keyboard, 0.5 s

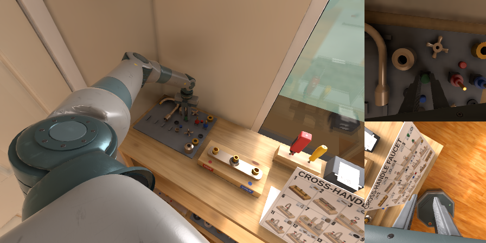R 486 407 -5, 0 100 0, -21 0 -98, 40. L 23 773 726, 0 100 -1, 95 0 -30, 21. Base. Head 47 48. Camera 814, 0 75 67, 100 0 0

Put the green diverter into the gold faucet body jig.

L> a1 r34 x9
